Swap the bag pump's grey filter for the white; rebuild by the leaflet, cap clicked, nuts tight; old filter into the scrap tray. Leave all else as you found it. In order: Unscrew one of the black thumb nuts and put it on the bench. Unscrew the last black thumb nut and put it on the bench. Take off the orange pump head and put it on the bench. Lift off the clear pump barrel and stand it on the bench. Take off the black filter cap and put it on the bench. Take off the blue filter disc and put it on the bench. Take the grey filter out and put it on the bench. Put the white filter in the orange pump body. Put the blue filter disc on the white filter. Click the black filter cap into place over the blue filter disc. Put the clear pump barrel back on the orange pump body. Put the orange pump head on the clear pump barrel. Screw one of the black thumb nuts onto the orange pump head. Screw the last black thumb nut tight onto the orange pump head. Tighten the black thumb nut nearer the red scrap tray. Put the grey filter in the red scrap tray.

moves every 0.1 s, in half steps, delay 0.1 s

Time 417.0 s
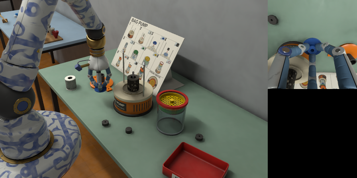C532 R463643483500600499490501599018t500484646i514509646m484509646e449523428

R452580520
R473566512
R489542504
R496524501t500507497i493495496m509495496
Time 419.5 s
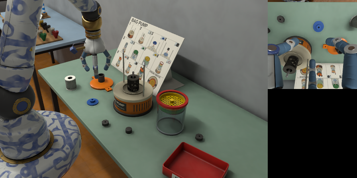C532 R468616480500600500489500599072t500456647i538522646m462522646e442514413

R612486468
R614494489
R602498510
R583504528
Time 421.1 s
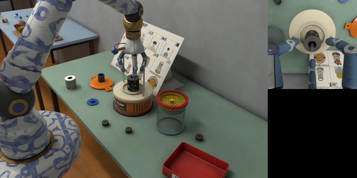C532 R502623481499600500490500599072t500456647i538522646m462522646e461526422

R499530498t500505500
R499514498t500505500i496498500m504497500
Rt500505500i496498500m504497500
Rt500505500i496498500m504497500
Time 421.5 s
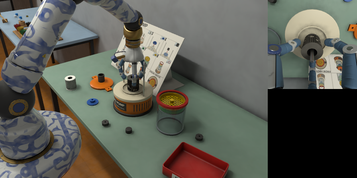C532 R502628481500600500490500599062t500462647i534520646m466519647e462527423

Rt500505500i496498500m504498500
Rt500505500i496498500m504498500
Rt500505500i497498500m504498500
Rt500501500i497498500m501500500
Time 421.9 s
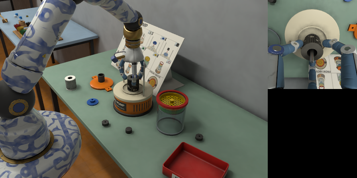C532 R502628481500600500490500599051t500468647i529517646m471517647e462527423

Rt500499500i497498501
Ri500499501m499500500
Rt500506498i496498498m506496498
R502496499t500511497i491494496m512493496
R502484499t500513496i486492494m516491494
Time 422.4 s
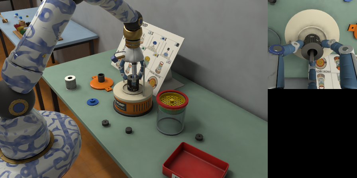C532 R502628481500600500490500599048t500469646i527516646m471517646e462527423

R500466500
R500436500m514491495
R500408500i487493496
R501388502
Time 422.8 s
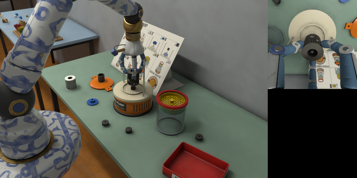C532 R502616481500600500490500599047t500470646i527515646m472517646e458523420

R497382499
R482402487
R463430471
R451466450
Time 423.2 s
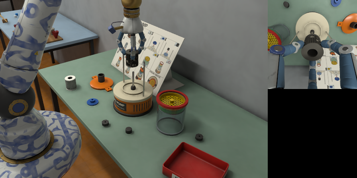C532 R499595478500600500489500599047t500470646i527515646m472517646e451518414

R452498428
R475526405
R501540389
R522546383
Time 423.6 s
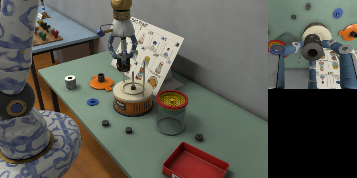C532 R493599460500600500489500599047t500470646i527515646m472517646e440512404

R534548387i487494495
R539550387
R540550386
R539550389
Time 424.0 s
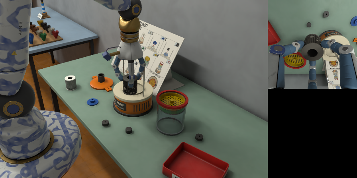C532 R501610436500600501489499599047t500470646i527515646m472517646e440511398

R538554392
R536566397
R532578409
R526598426
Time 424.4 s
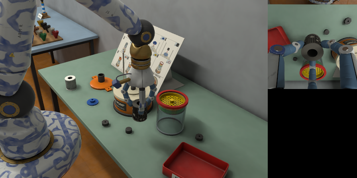C532 R509624415499600501490499599047t500470646i527515646m472517646e448513396

R518608446
R510604469
R503588486
R501560497
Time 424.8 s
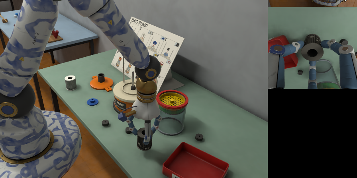C532 R512645407499600501490499599047t500470646i527515646m472517646e463520396

R503534501t500509497i490496497m511493496
R501516502t500503499i497499499m504498499
Rt500499500i501500500m499500500
R500502500t500498500i501500500m499501500
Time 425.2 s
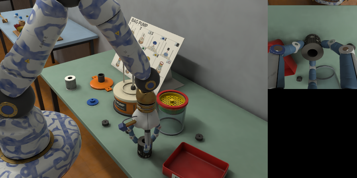C532 R512650407500600500490500599049t500469646i528516646m471517646e466522396

R500500500t500498500i501501500m499501500
Rt500498500i502501500m498501500
Rt500494500i505503500m495502500
Rt500494500i505503500m495502500
Rt500495500m497501500
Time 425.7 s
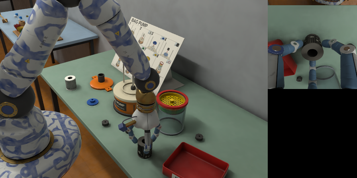C532 R512650407500600500490500599057t500464646i531518646m468519646e466522396

R500498500
R500486500i501501500
R500468500t500497500i503502500m498501500
R497442503t500495500i504502500m496502500
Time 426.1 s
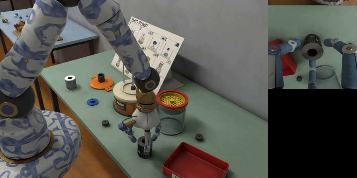C532 R512648407500600500490500599063t500461646i534520646m466520646e464520396

R493426511t500496500
R476436533
R456460559
R437482582
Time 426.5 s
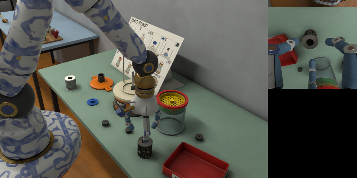C532 R509635411500600500490500599071t500456646i537521646m462522646e452515397

R428494593
R424500599
R423500602
R421500603
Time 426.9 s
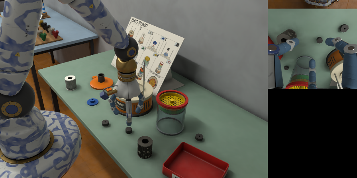C532 R493634431500600499490501599071t500456646i537521646m462522646e445513402

R421500603
R423500602
R424500604
R423500602
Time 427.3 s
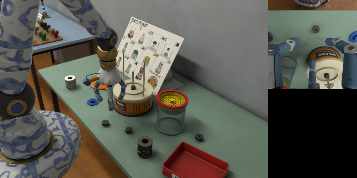C532 R477634452501600499490501599071t500456646i537521646m462522646e442513409

R421502603
R421502603
R421500603
R423500602
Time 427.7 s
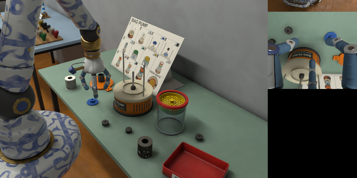C532 R460634473501600499490501599071t500456646i537521646m462522646e441516419

R423500602
R423502602
R423502602
R421502603
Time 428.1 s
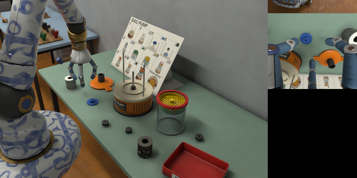C532 R443634494500600499490501599071t500456646i537521646m462522646e438522433

R424502599
R433502587
R446506572
R466516545
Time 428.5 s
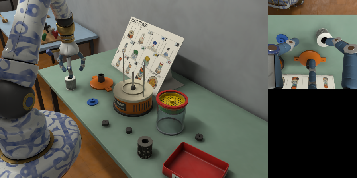C532 R428634513500600499490501599071t500456646i537521646m462522646e434531446

R484524521
R498516505
hold
R500500500
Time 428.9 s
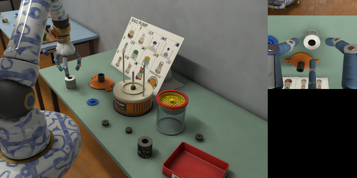C532 R424638517500600499490501599071t500456646i537521646m462522646e433533449

hold
R500502500
R502508499
R504520499
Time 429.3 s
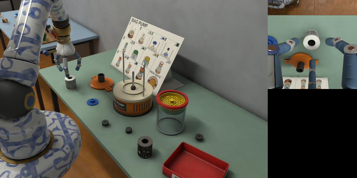C532 R424638517500600500490500599071t500456646i537521646m462522646e433534449

R504538499
R502552499t500503500i498499500m502499500
R502546499t500505500i496498500m504498500
R499530498
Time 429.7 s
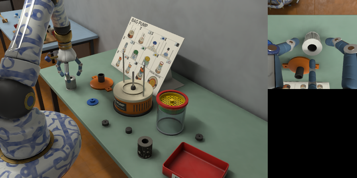C532 R425648517500600499490501599068t500459646i536521646m463521646e434538453

R499512498t500505500i496498500m504498500
Rt500505500i496498500m504498500
Rt500505500i496498500m504498500
Rt500505500i496498500m504498500
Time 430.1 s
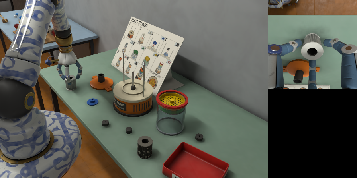C532 R425649517500600500490500599057t500465646i532518646m468519646e434538453

Rt500505500i496498500m504498500
Rt500505500i496498500m504498500
Rt500505500i497498500m504498500
R500500500t500501500i499499500m501499500
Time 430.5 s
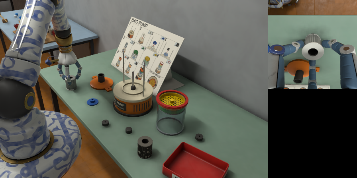C532 R425649517500600500490500599049t500469647i529517647m471517647e434538453

Rt500504498i494496498m506496498
Rt500509497i489493496m512493496
R500498500t500511496i486492495m514492495
R500486500
R503472497
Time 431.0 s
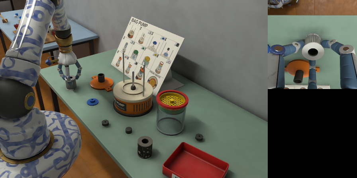C532 R425649517500600500490500599047t500470646i527516646m472516646e434538453

R517452487
R533438475
R559434458
R577440443
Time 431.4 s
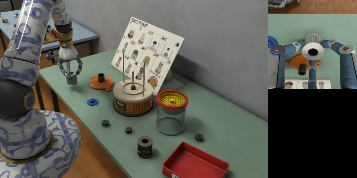C532 R430638514500600500490500599047t500470646i527516646m472516646e436530444

R585444436
R587444435
R587444435
R589444434
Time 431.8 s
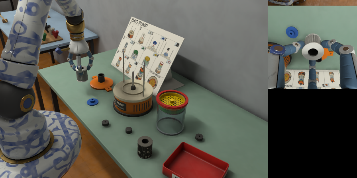C532 R448626501500600500490500599047t500470646i527516646m472516646e441521430

R589444434
R587444435
R587444435
R589444436
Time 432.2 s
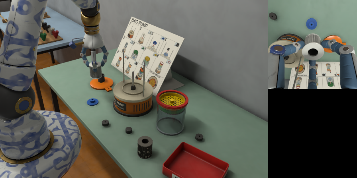C532 R466615487500600500489500599047t500470646i527516646m472516646e442516417

R593444441
R594448449
R596458470
R595470492
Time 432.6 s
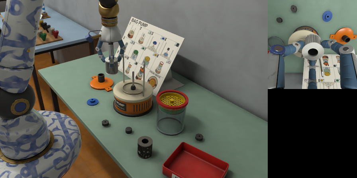C532 R485603476499600500489500599047t500470646i527516646m472516646e445515412

R583488516
R567502530
R540516526
R518524513
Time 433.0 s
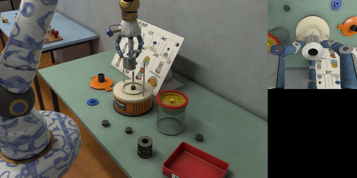C532 R501601480499600500490500599047t500470646i527516646m472516646e454521418

R504516505
hold
R500500500
hold
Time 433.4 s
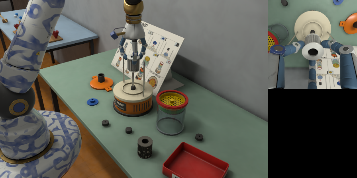C532 R502604481500600500490500599047t500470646i527516646m472516646e455521419

R499502498
R500512500i488491496m514493495
R500528500
R499554498
